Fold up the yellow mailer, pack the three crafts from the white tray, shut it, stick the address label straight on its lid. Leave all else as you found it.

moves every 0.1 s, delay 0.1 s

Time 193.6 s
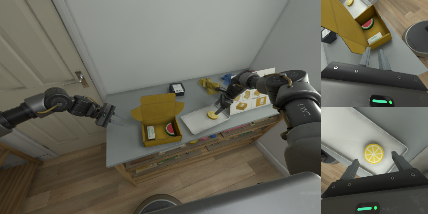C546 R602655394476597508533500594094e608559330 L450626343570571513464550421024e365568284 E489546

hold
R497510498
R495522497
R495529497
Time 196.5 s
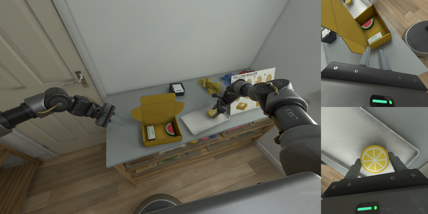C546 R600663393476597509533500594078e608563330 L450626343570571513464550421024e365568284 E489546

R500475499
hold
R500500500
hold
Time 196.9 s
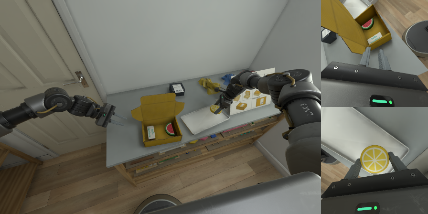C546 R600655393476597508533500594078e610558329 L450626343570571513464550421024e365568284 E489546

hold
hold
hold
R500499500
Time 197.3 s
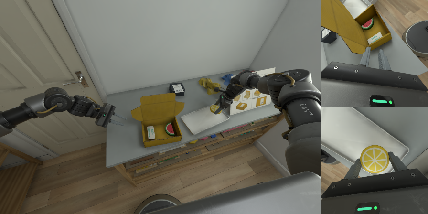C546 R600655393476597508533500594078e609559329 L450626343570571513464550421024e365568284 E489546

hold
hold
hold
R481495480500495500500e520496488
R462489461500490500500
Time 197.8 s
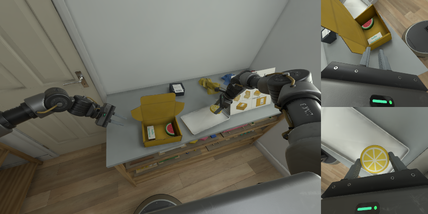C546 R600655393476597508533500594078e609558329 L450626343570571513464550421024e365568284 E489546

R454484451500488500500
R453483449500488501500
R452485449500487501500
R451486451499487500500
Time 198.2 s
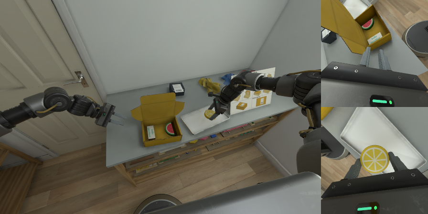C546 R579648371475597505514499599078e624552320 L450625343570571513464550421024e365567284 E489546

R449488455499487500500
R444490459499487500500
R439493471499487501500e475495520
R434496482499487501500
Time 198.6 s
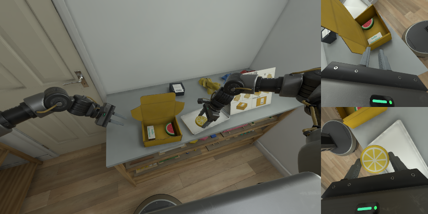C546 R557644355474597499496500600078e620550323 L450626343570571513464550421024e365567284 E489546

R430499490499488500500
R430502492500489500500
R431504494500493500500
R432507494
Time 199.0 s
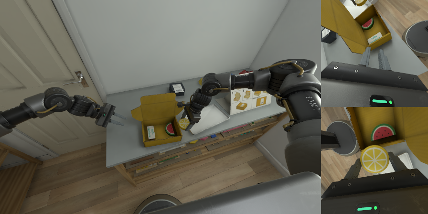C546 R529645351475597495482500598078e599551335 L450626343570571513464550421024e365568284 E489546

R432508494e440509519
R435513495e441512514
R451530497e452522508
R472548498
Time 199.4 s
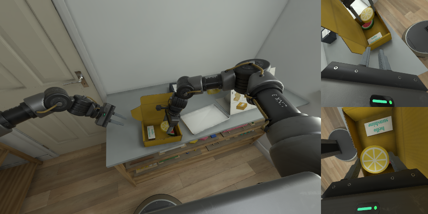C546 R504651349475597495481501598078e575557341 L451626343570571513464550421024e366568284 E489546

R489549499
R499537500
R503523501
R501515499
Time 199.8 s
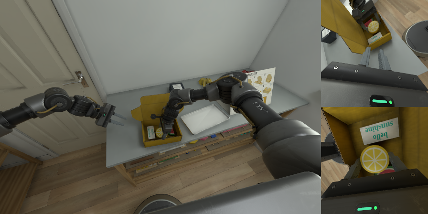C546 R500667349475597495482500598078e569569340 L450626343570571513464550421024e365568284 E489546

R500511499
R500511499
R502509500
hold
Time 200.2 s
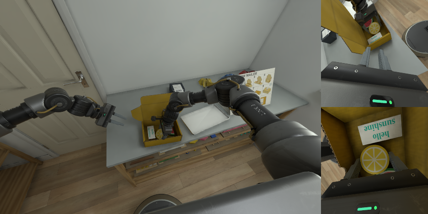C546 R500670350475597495481500598079e569570341 L450626344570571513464550421024e365568285 E489546

hold
hold
hold
R501500499
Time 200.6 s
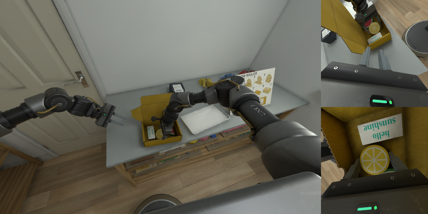C546 R500670349474597495481500598078e569571340 L450626343570571513464550421024e365568284 E489546

R501496498
R500495497
R499497496
R499501496
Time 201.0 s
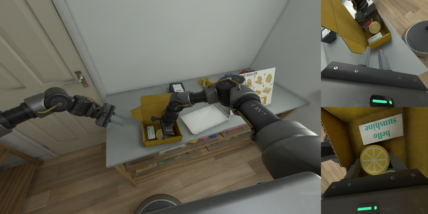C546 R500669348475597495482500598078e569570340 L450626343570571513464550421024e365568284 E489546

R500504498
R500505500
R500505500
hold
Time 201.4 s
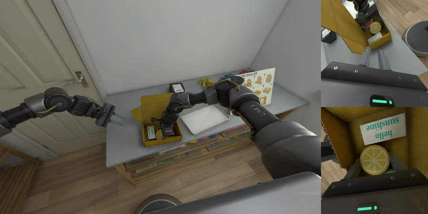C546 R500670347475597495481500598078e569571340 L450626343570571513464550421024e365568284 E489546

hold
hold
R500501500500500500510 L505491512491495487500
R500497500500500500508 L511482524482491474503
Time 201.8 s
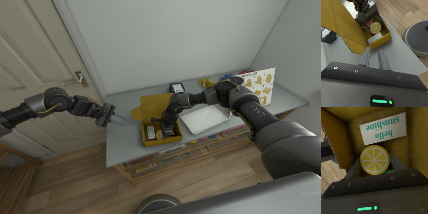C546 R500671348475597495482500598078e569571340 L451625345573567512469549419024e366569285 E489546

R500477500 L513476531477489467500
R501454500 L513476531477489467500
R506441499500500501496 L513476530476488467500
R514442497500499503500 L514476529477488468500
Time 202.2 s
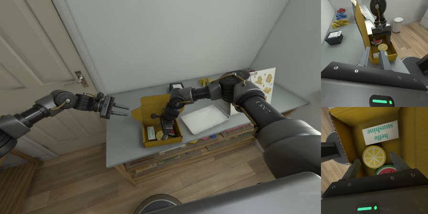C546 R501656347474596495482500598082e574562341 L456615357595531509501526403027e373580287 E489546

R528450499499499505496 L519478528479489470500
R542460503498499506500e554473488 L523482526482491475500e518524502
R551469507497499506496 L518489516489494484500e518523501
R555474510498499506500 L508494506e512516499
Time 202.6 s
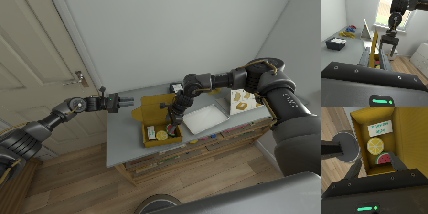C546 R513640348468595494481500598074e588552339 L463609367599503516516499401027e380589289 E489546

R556476510498500506496
R554477512498500506500
R544476524498499506496
R531478537498499506500
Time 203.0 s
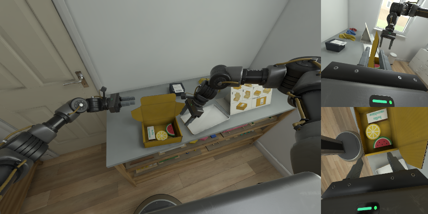C546 R536629354459591491480501598066e613546327 L463608368598500518518497402027e383594290 E489546

R518478550498499506496
R507482554498499505500
R498488551499499505496
R494495543500500504500
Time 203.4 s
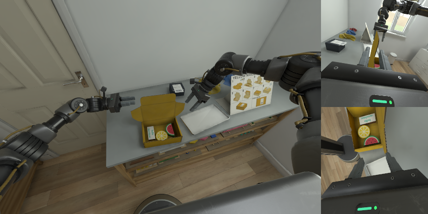C546 R541622375452587488478501598058e607543330 L464608367598500518518497402027e383594289 E489546

R495500526500500502496
hold
R500501501500500500496
hold
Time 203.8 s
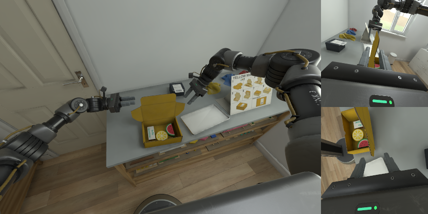C546 R540622381450586487478501598050e601544334 L464608367598500518518497402027e383594289 E489546

R500500500500500500496
hold
R500500500500500500496
hold
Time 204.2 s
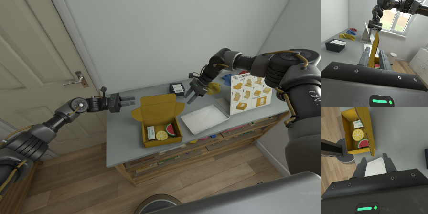C546 R540622382450586487478501598042e601544334 L464608367598500518518497402027e383594289 E489546

R500499499501500500496
hold
R500500500500500500496
hold
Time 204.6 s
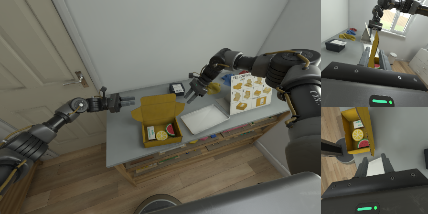C546 R540622381450586488478501598034e601544334 L464608367598500518518497402027e383594289 E489546

R499501500500500500496 L501500500
R496507495 L508500499496500499500
R492516491501500500500 L518500498491500499500
R489522490 L524500499492500499500
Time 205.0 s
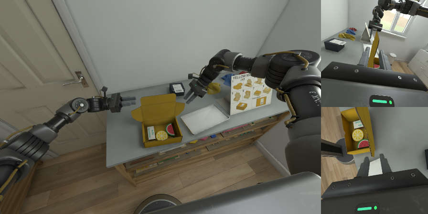C546 R538625380450586488478500598030e602546333 L467608367598500518518492402027e385595290 E489546

R487523493501500500470 L525500502496500499473
R490517496 L516500503
hold
L500500500
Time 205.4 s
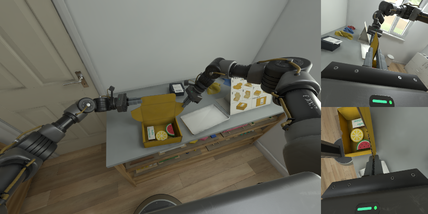C546 R535631378450586489478500598003e601550334 L473608368598500518518488402005e388597291 E489546

L500500499501500501500
L501500495513500503500
L502501490528500505500
L502502487538500507500
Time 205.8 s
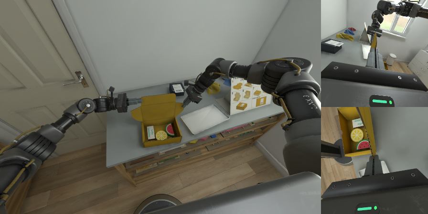C546 R535631378450586489478500598002e601550334 L474608367598500518518501402002e388597291 E489546

L503504486541500508500
L503505487542500508500
L503507488542500508500
L502509490542500508500
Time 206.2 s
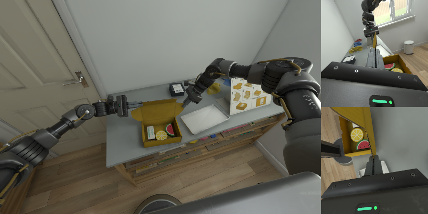C546 R535631378450586489478499597002e601550334 L475610361598500518515561422002e382597286 E489546

L502511491542500508500
L502512493542500508500
L502513494542500508500
L501514496542500508500
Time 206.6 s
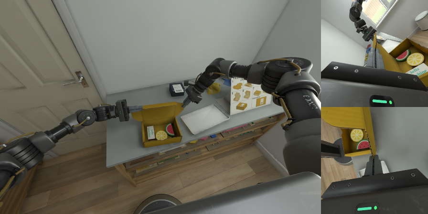C546 R535631378450586489478499597002e601550334 L476615357598499518506595469002e380596285 E489546

L501514498541500508500e499493504
L500514501541500508500
L500514502542500508500
L500514504542500508500
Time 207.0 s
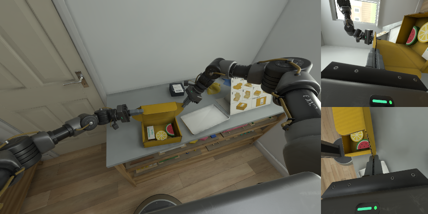C546 R535631378450586489478499598002e601550334 L475620357598500518497598519002e380595286 E489546

L500514506542500508500
L499512508541500508500
L499511509539500507514
L500505504517500503500
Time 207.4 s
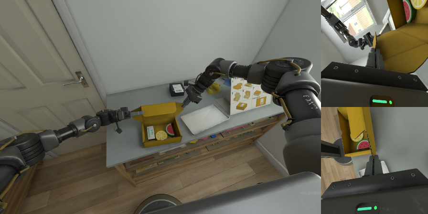C546 R535631378450586489478499598002e601550334 L475625359598500518488570570002e383594289 E489546

L501498497488500498515
L502493494468500495500
L501490494462500494505
L501488495461500494500
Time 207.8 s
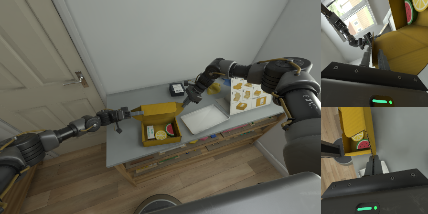C546 R535631378450586489478499598002e601550334 L476623358598500517491585551026e382594288 E489546

L500488495463500494507
L486491495474501498500
L468494495488504504500
L465496499505509512500
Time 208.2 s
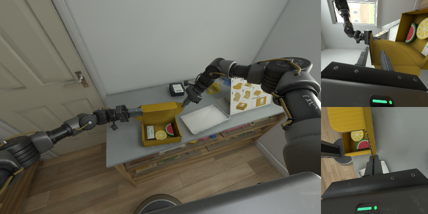C546 R534631378450586489478499598002e601550334 L472619356599502517495598517033e379594286 E489546

L476499502518514519500
L485499505526517524500
L488499507528518525503
L488499506527518525500
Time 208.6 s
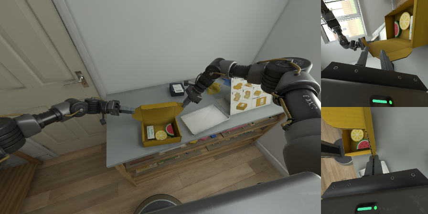C546 R534631378450586489478500598002e601550334 L462619357595530500473584548033e377571294 E489546

L486500506527518525500
L486500506527518525500
L486500506527518525500
L487500506527517526500
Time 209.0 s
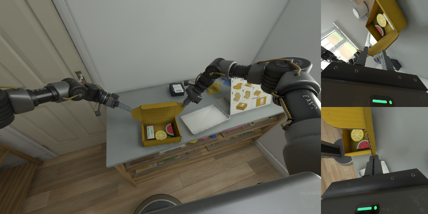C546 R535631378450586489478500598002e601550334 L457619359581558496466553578036e382554300 E489546

L487501506526516525500
L491505506525516523503e516465504
L495510506522515520500e513481504
L498510504514509513500e508493503
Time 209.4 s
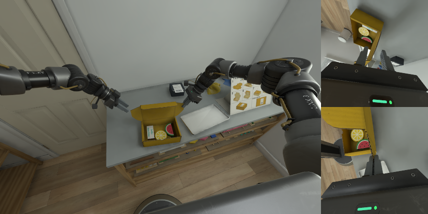C546 R534631378450586489478499598002e601550334 L452621362555583507478506597039e389534303 E489546

L500504503506504506500e504499502
Le502500501
hold
hold
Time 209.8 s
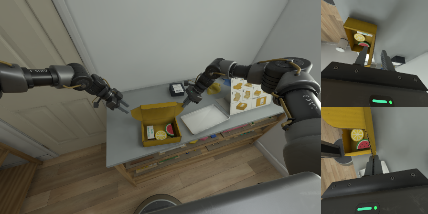C546 R535631378450586489478500598002e601550334 L452622363551586510482500598039e390534303 E489546

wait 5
L501500500
hold
hold
hold
L506509501500495500500
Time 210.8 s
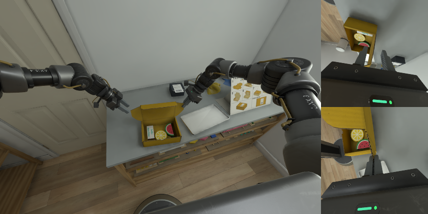C546 R535631378450586489478500598002e601550334 L452622363551586510482500598039e390534304 E489546

L512518503499492500500
L515524504499493500500
L514522505
L509515503
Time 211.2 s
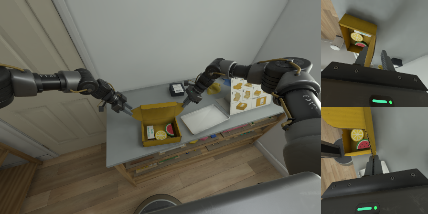C546 R535631378450586489478500598002e601550334 L458630364550586513473501596039e393540306 E489546

L503505501
hold
L500500499500500500461
hold
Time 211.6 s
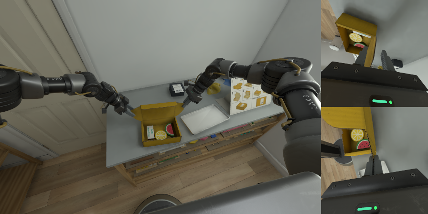C546 R535631378450586489478499598002e601550334 L458632364550586513473501596039e394541307 E489546

hold
hold
hold
hold
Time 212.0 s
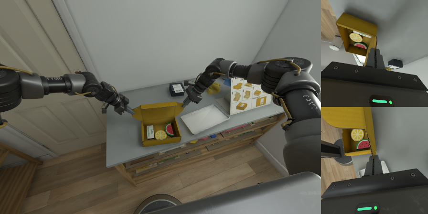C546 R535631378450586489478500598002e601550334 L458632364550586513473501596002e394541307 E489546

hold
R500501500500500500500
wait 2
R501501496500513500500 L502500495500486500500
R502501491499526500500 L504500490500473500500
R502501487500532500500 L507499486500467500500
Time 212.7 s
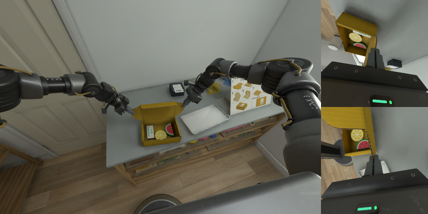C546 R535631377449586494489500599002e608552330 L459632363547586519462500592002e391541305 E489546

R501501487500533500500e529507483 L509499487500466500500
R499501488499533500500 L510500490499466500500
R496501488499533500500 L510500491499466500500
R494501487500533500500 L511501492499466500500e529495513
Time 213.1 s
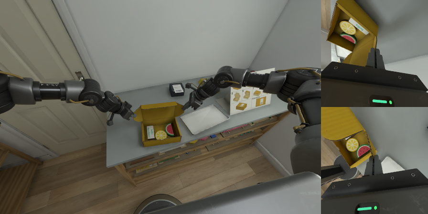C546 R534632372452586517535501594002e617555325 L462632358533586539423500564002e392542306 E489546

R494501488500533499500 L513500493499466500500e539494516
R493501489499533499500 L514500495499466500500e550493518
R491501491499533499500 L514500496499465500500
R489501492500532499500 L514501498499466500500
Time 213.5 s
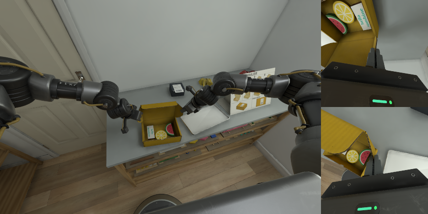C546 R532631368463586535570501572002e615556326 L467631356514586549404500526002e405540311 E489546

R488501493500532499500e453491525 L513501499499468500500
R487501494500532499500e442485527 L508501500499479500500
R488501496500530499510e436477525 L503501499499492500510
Re460482514 L498501499499502499500
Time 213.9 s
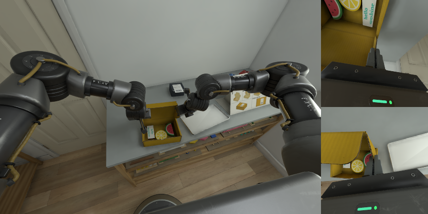C546 R526631364485586549596501528002e591550338 L472631355491586550401499484002e426540316 E489546

R498500500500503499518 L496500499499506499522
R503500500499495499500 L498499500500507500500
R507498500499490500500 L498497498500510500509
R513488498500479500503 L492488494500521500500
